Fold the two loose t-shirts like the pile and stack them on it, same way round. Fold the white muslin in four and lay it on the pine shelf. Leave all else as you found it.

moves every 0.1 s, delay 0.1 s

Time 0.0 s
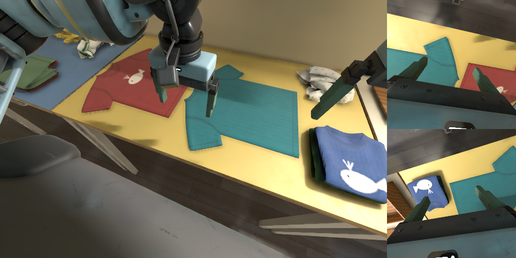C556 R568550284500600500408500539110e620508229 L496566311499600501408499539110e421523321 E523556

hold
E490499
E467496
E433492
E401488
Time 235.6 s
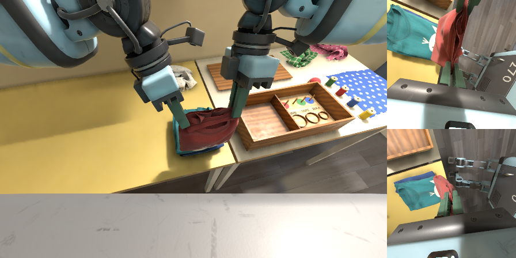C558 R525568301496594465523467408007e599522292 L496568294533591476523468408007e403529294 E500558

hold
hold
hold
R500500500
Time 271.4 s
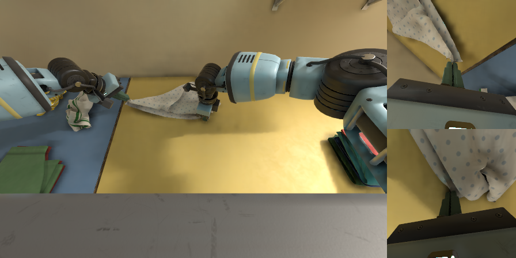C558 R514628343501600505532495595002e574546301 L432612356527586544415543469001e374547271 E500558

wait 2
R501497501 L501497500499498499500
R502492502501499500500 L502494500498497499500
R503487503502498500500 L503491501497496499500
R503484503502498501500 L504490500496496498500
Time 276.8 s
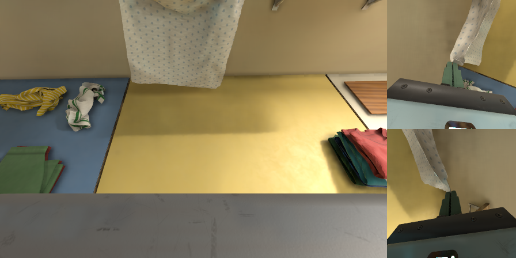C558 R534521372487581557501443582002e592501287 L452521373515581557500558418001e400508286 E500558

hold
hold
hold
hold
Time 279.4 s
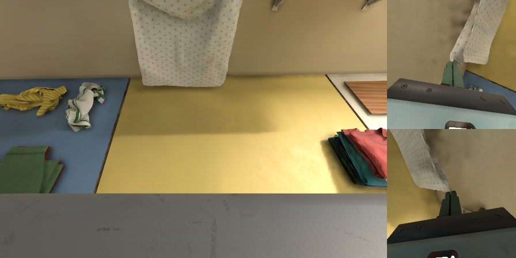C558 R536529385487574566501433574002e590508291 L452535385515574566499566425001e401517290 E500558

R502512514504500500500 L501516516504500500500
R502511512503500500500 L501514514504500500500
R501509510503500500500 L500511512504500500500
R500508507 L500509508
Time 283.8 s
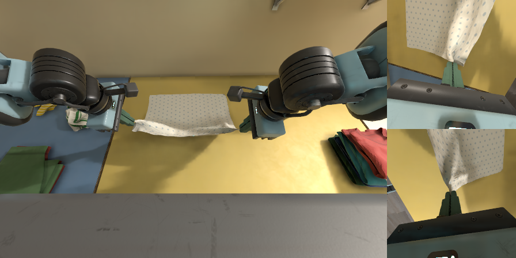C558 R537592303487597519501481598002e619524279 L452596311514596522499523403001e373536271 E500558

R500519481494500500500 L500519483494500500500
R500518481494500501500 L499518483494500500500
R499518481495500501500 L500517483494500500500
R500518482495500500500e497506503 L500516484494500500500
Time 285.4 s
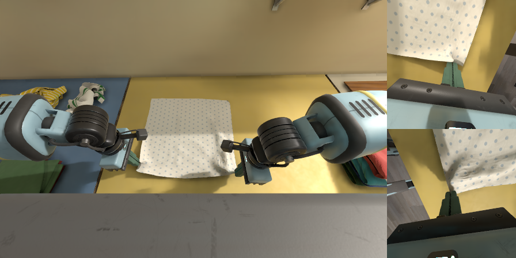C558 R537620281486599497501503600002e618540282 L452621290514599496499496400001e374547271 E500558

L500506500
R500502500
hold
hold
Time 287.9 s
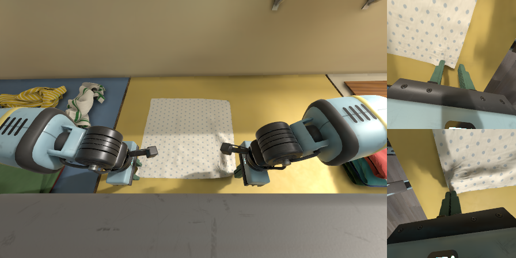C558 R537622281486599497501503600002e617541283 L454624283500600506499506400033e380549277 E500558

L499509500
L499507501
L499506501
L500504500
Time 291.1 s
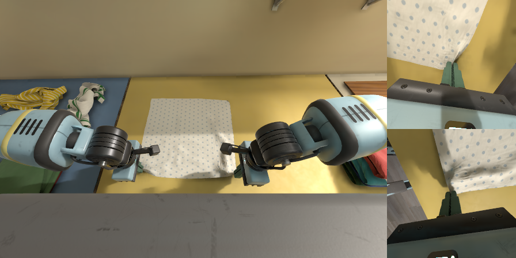C558 R537622281486599497501503600002e617541283 L453629287500600505499505400003e381551278 E500558

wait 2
R500497500 L500499501
R500495501 L500496501
R500493501 L500493501500500499495
R500493501 L500492501
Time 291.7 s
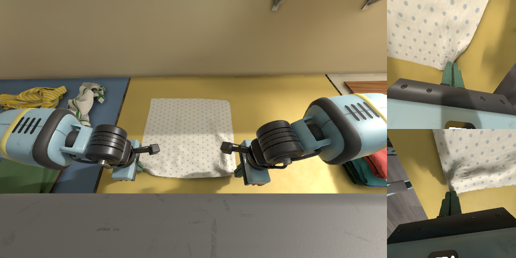C558 R537621281486599497501503600002e617540283 L453627287500600505499505400003e381551278 E500558

R500492501499500499500 L500491501
R500491502 L500490502499500500500
R500490504 L500489503
R500490504 L500488504
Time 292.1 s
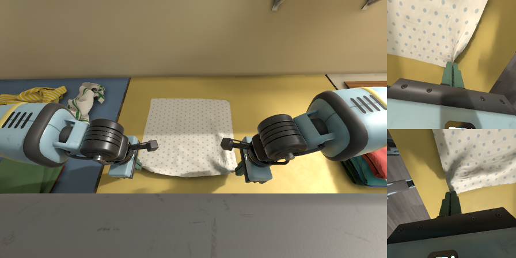C558 R537617282487599496501504600002e617538283 L453623288500600505499505400002e380549277 E500558

R500490505 L500488505
R500490507500500499500 L500488507499500500500
R500489509 L500487509
R500489510499500499500 L500486510e501489502
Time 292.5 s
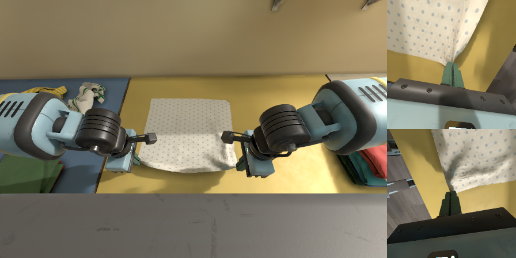C558 R537612285488599496501504600002e617535282 L454617291501600504499504400002e379545278 E500558

R501489511 L500486511499500500500e501489502
R501489513500500499500 L500487512e502491502
R501489515500500499500 L500487514
R500489516 L500487516499500500500
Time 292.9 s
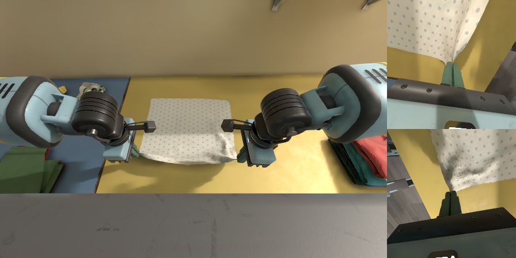C558 R537607291489599496501505600002e617531282 L453611296501600503499503400002e380541278 E500558

R500490518499500499500e494491503 L500487518
R500490520499500498500 L501487519499500500500
R501491522 L501488521499500499500
R501492524500499499500 L500489523
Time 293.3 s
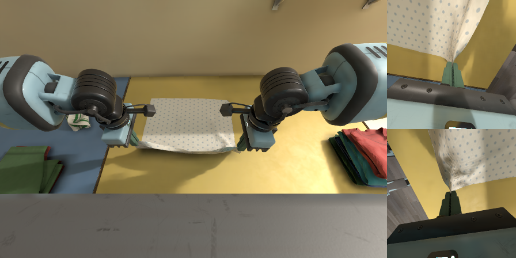C558 R537602299491599494502506600002e615528283 L454605305501600501499501400002e382538280 E500558

R501493525500499498500 L500490525499500500500
R501494526 L500491525e510493508
R501495528499500498500 L500493527499500500500e510493508
R501497529 L500494528
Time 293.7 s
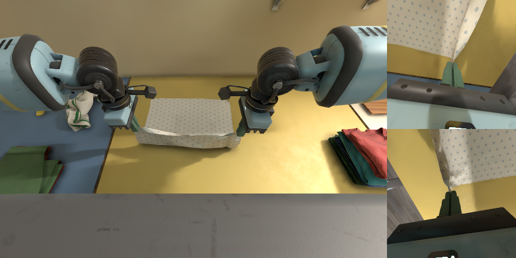C558 R538600309493600494501506600002e613527285 L454602314501600500499500400002e384536282 E500558

R501499529500500498500 L501496528499500499500
R501500529500500498500 L500497528498500500500
R501501530 L500499529
R502502530499500498500 L501501529499500500500
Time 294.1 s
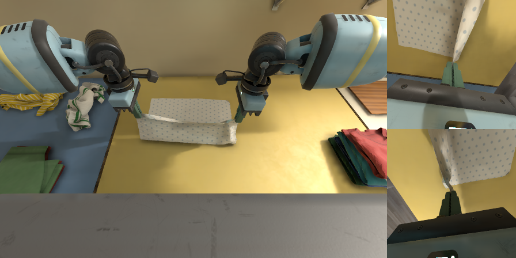C558 R538600323496600493501507600002e606528290 L454600328501600497499497400002e390536287 E500558

R502504529 L501502528499500499500
R501505529500500498500e483502509 L500503528
R501507528e481503510 L500505527499500500500
R501507527500500498500 L500506526
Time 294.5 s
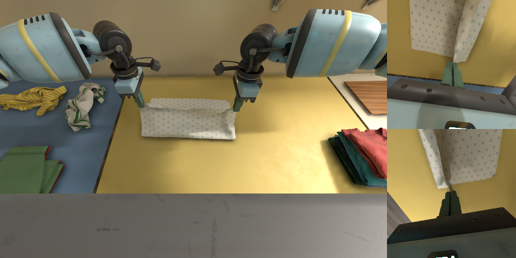C558 R539602336499600492501508600002e599530294 L454602340502600495499495400002e397538291 E500558

R501509525 L500507524499500500500
R501510524499500499500 L500509523
R501510522499500499500 L501510522
R501511521500500498500 L501511520499500500500
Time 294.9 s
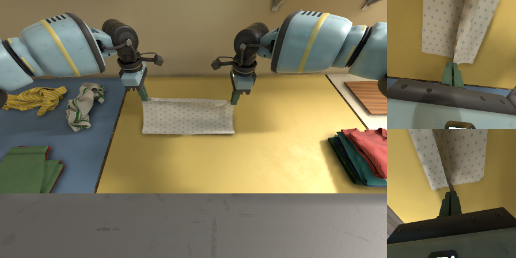C558 R539606347500600490501510600002e591534297 L454606351502600493499493400002e405541295 E500558

R501512519 L500511518
R500512517500500499500 L500512517
R500512515500500499500 L500512515500500500500
R501512514500500499500 L500513513499500499500
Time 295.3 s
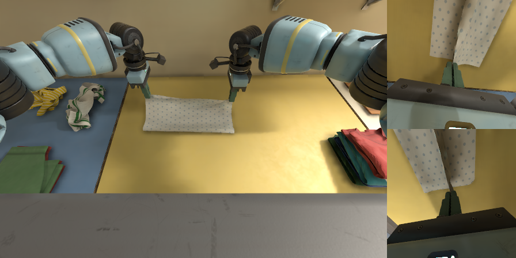C558 R539610353502600490501510600002e585538299 L454610357502600492499492400002e411543297 E500558

R501513512500500499500 L500513511
R500512510500500499500 L500513510
R500512508 L500512509
R501511507500500499500 L500512507
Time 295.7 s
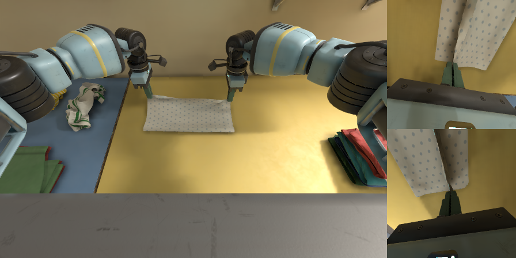C558 R539616359503599490502510600002e578543300 L454616362504600491499491400002e419548299 E500558

R500511505 L500512505499500500500
R500510504500500499500 L500512504
R500510504 L500511503
R501510503 L500509503
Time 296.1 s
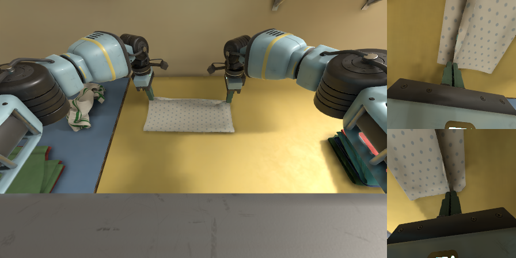C558 R539621361504599490502510600002e573547301 L455621364504599490498490401002e424551300 E500558

R500509502499500499500 L500509502
R500507501 L500509501
R500507501 L500508501
R500506501 L500506500
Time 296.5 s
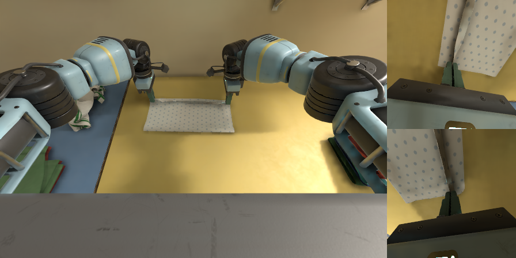C558 R540624362505599489502511599002e570550301 L455625365504599490498490400002e427554300 E500558

L500504500
R500501500 L499502500499500500500
L500500500
hold
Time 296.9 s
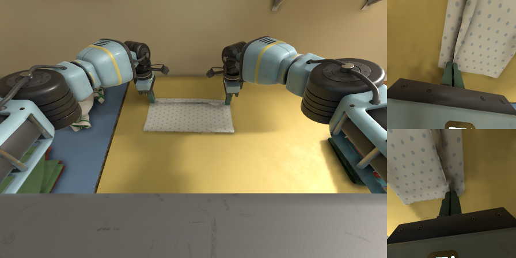C558 R539625362505599489502511599002e570550301 L454626365504599489499490401002e427554300 E500558

hold
hold
R500500500500500503512 L500501500500500502512
R500501500501500505520 L500501500501500504520
R501502500502500504500 L500501500502500503500
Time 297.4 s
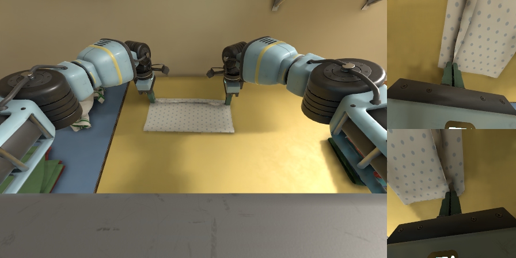C558 R540625362503599490501510599011e572550301 L455626365502599490499490401013e429554300 E500558

R500502500503500502505 L500501501503500501504
R499501502504500501500 L500502502504500500500
R500502504505500500500 L500502504505500500500
R500502507505500500500 L500502507505500500500
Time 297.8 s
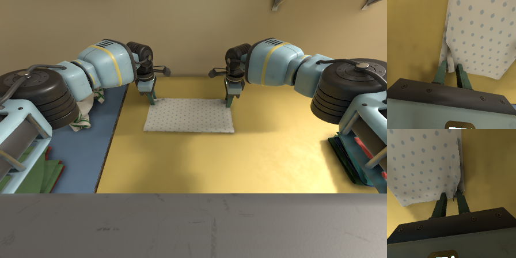C558 R540626362500600495501505600023e576550300 L455627366500600495499495400025e425554300 E500558

R500502510505500500500 L500501510505500500500
R500501512504500500500 L500501512505500500500
R500501513504500500500 L500501513505500500500
R500500512505500500500 L500501513504500500500
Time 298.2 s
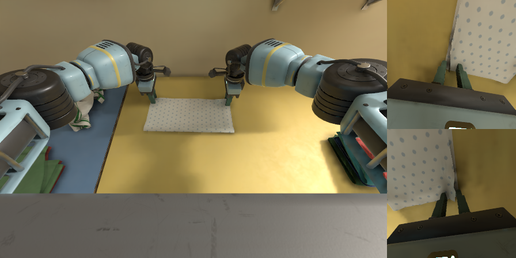C558 R539627367500600502501498600023e574550300 L454627370500600502499502400025e427554300 E500558

R501500512505500499500 L500500512504500500500
R501499513505500500500 L501499512505500500500
R500498512505500500500 L500498512505500500500
R499495509505500500500 L500495509505500500500
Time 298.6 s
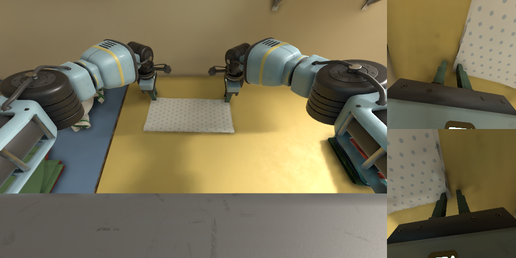C558 R540627372500600509501491600023e572551300 L455627376500600509499509400025e430554300 E500558

R500491506504500500503 L501491506505500499500
R501486502504500500500 L499486502504500500500
R500481499503500500500 L499481499503500500504
R500478494 L500478495
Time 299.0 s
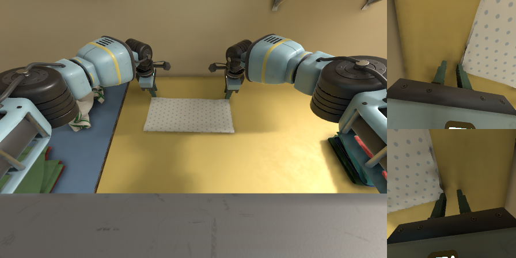C558 R540623374500599515501485599026e575548300 L455624378500599515499515401025e426552300 E500558

R499478492 L500478492
R500486494 L500486494
hold
hold
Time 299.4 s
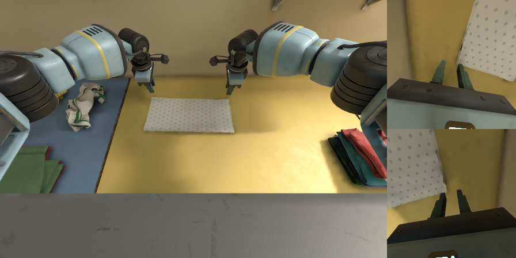C558 R540615372500599516501484599026e581542300 L455615375500599516499516401029e419547300 E500558

L500500500
hold
hold
hold
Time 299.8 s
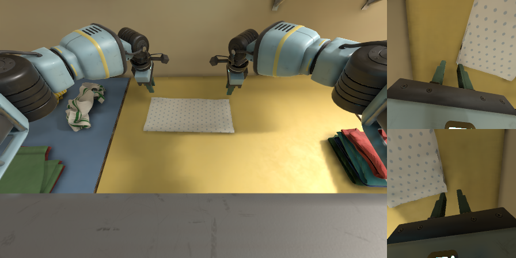C558 R540615372500599515501485599026e581542300 L454615375500599516499516401029e419547300 E500558

B500499501
B503497511
B507493529
L500501501 B510489545
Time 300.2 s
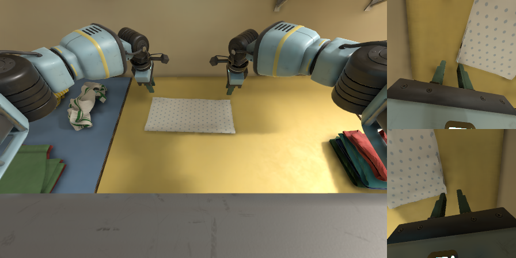C558 R540615372500599516501484599026e581542301 L455615375500599516499516401029e419547300 E500558

B512487551
B511488546
B508492533
hold
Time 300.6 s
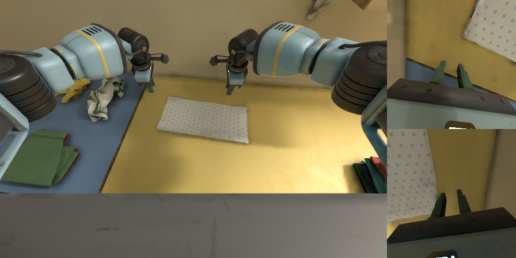C558 R540615371500599515501485599026e581542298 L454615375500599516499516401029e420547300 E500558

hold
hold
hold
hold
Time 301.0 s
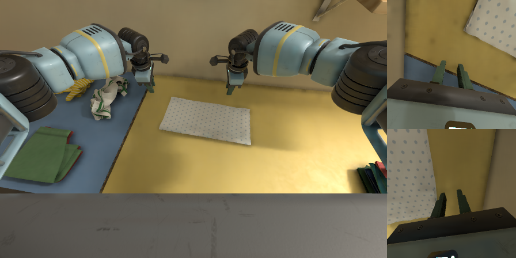C558 R540615372500599515501485599026e580542300 L455615375500599516499516401029e419547300 E500558

hold
hold
R500500500500500500503 L500500499
R499500499500503500500 L503500496500498499500
R498500499499506501500 L505499492500496499500
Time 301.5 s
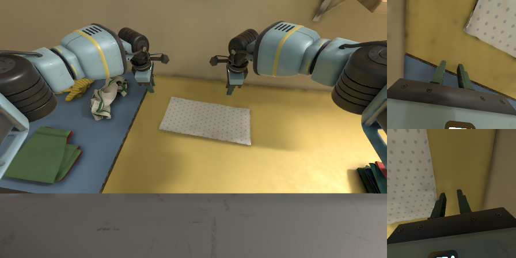C558 R540615372500599515501485599029e580542300 L455615375500599516499516401029e419547300 E500558

R497500498499507501500 L507498489500494499500
R496500498499508501500 L508498488500493499503
R496500498500510501500 L509498487500492498500
R496499498499511501503 L510498485500491498500
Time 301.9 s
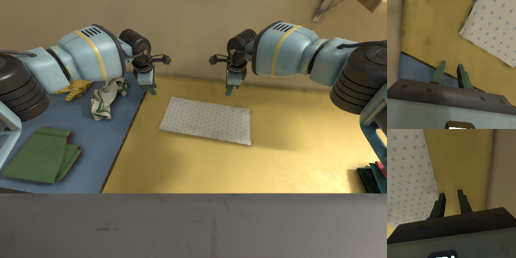C558 R538615371500599514511486598029e579542300 L458615371501599516507516402029e416546299 E500558

R496499497499512501500 L511498483500491498500
R495499497499513501500 L512498482500490497500
R495500497499514501500 L512498480500489497500
R494500496499515501500 L514498479500489497504
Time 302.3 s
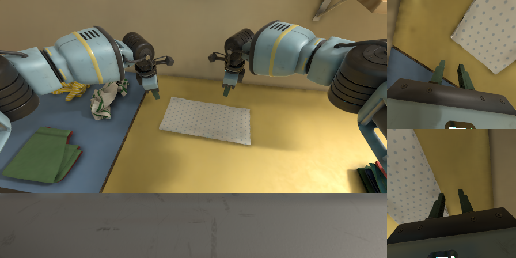C558 R536614370501599512532488594032e578542301 L463614363502599517524516404032e411544297 E500558

R494500496499515501500 L515498478500489498500
R493500496499516501503 L516497478500488497500
R493500497498517502500 L516497477500487497500
R493500496498517502500 L516498477500486497503
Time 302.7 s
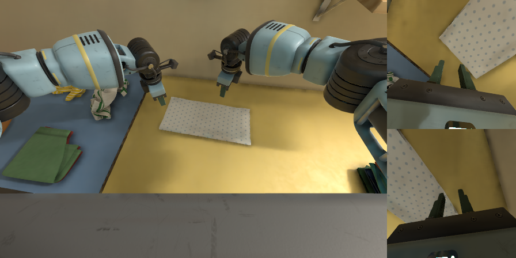C558 R533614368502599510554490584035e575542301 L469613353503598518541515410036e408543297 E500558

R493500496499517501500 L517498477500486497500
R493500496499517501504 L518498477500486497500
R493500496499518502500 L519499477500486497500
R493501495498518502500 L520500478499486497504
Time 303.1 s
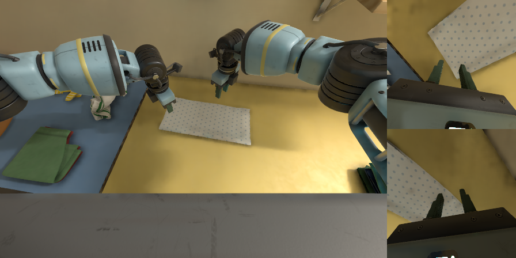C558 R531614366502600508571493570039e574542301 L476612344503598519557514419039e409543297 E500558

R493502495498518501500 L520501480499486497500e508499503
R493502496499518501503 L520501481500486497500
R493502496499518501500 L521502483499486497500
R493502496498517501500 L522503485499486497503
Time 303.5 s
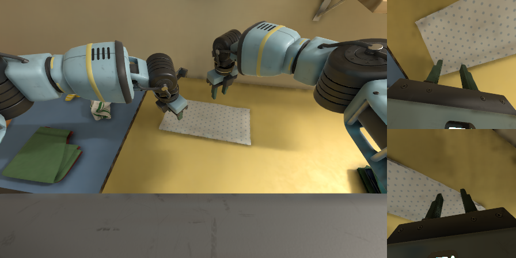C558 R527615364501600505589497545042e571542301 L485612334503598520575511435043e414544298 E500558

R493503496498517501500 L522504487499487497500
R492503496499516501503 L522505489499487498500
R493503496499515500500 L522506490499488498500
R494504497499515500500 L521506492499488498500
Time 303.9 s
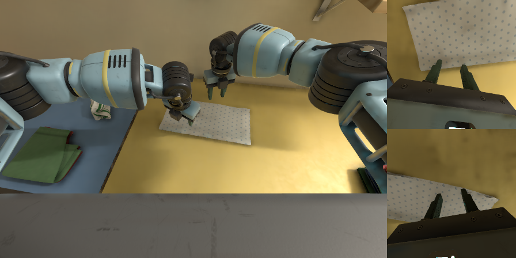C558 R524616362501600502598499521045e569543301 L495614329503598519587507451046e421547300 E500558

R494504497499514500500 L520506493499489498500
R494503497499513501503 L519505494499490498503
R494503497499512501500 L518505495499491498500
R495503497499512500500 L517505495499491498500
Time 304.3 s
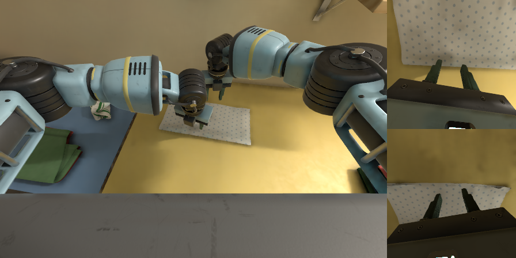C558 R522618361500600500600500500048e567544301 L504616326503598518594503466049e429550301 E500558

R495502497499510500500 L515505495499492498500
R496501498499509500500 L513504496499493498500
R497502498499508500500e497498499 L512503497499494499500
R497502498500507500500 L510503497499495499500
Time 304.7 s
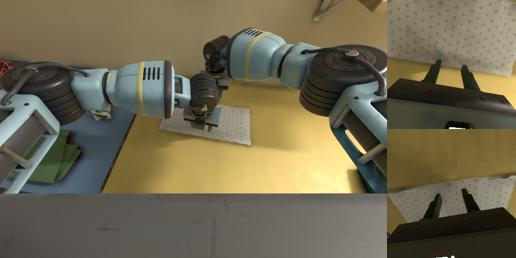C558 R520619360500600498599500485048e565545301 L510618324504598517597500477049e434552301 E500558

L505502498
hold
hold
R500507502 L499506500
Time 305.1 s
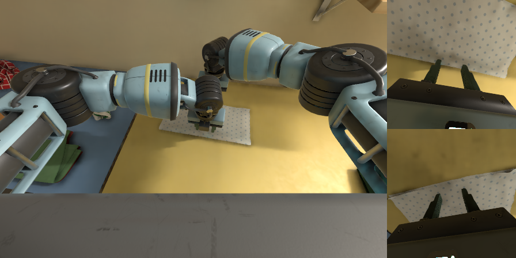C558 R519619360500600499598500481048e565544302 L512619324504599517598500480049e435553301 E500558

R499514503 L499513500498500501500
R499517503 L498517500e503506499
R499515503500501500500 L498515500498500500500e501505499
R499509502 L498509500
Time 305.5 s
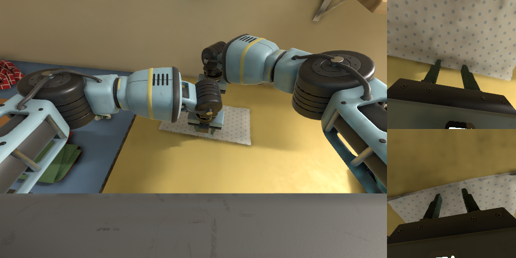C558 R519625361500600498598500480048e562549301 L511624324503599515598500480049e436555301 E500558

hold
L500500500
hold
R501500500 L500501500
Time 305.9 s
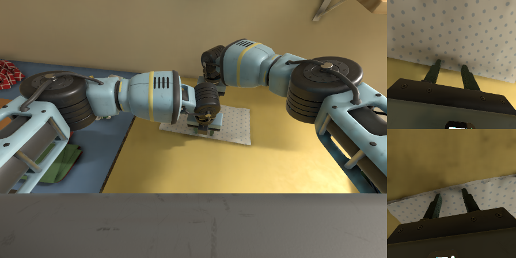C558 R519626361500600498598500480048e561550301 L511626324503599514598500480049e436556301 E500558

R500503500 L500503500
R500505500 L500505500
R500504500 L500504500
hold
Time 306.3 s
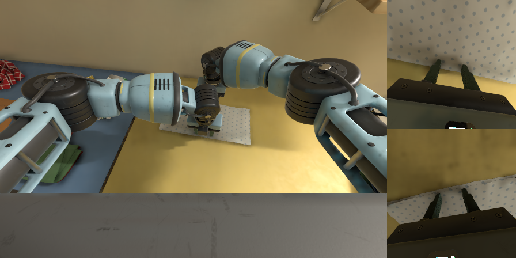C558 R519628361500600498598500480048e561550301 L511628324503599514598500480049e436556300 E500558

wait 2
R500501500 L500501500
R500502500
L500501500
hold
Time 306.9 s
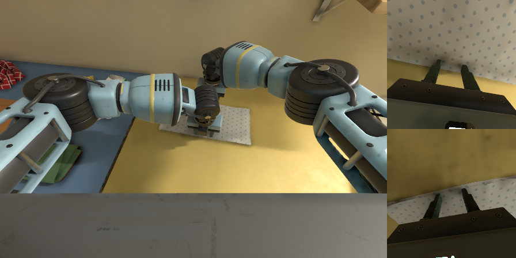C558 R519628361500600499598500480048e560551301 L511628324503599514598500480049e436557300 E500558

hold
R500501500 L500501501
R500502500
L500501500
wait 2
L500501500
L500502500
hold
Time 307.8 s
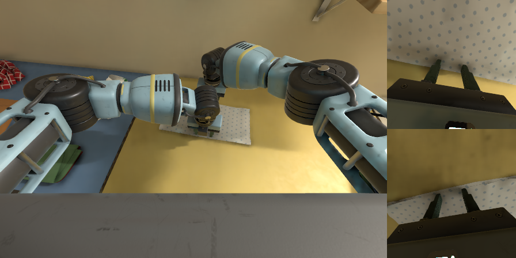C558 R519628362500600499598500480048e560551301 L511628324503599514598500480049e436557300 E500558

hold
R500502500499500500495 L500502500500500500495
hold
hold
hold
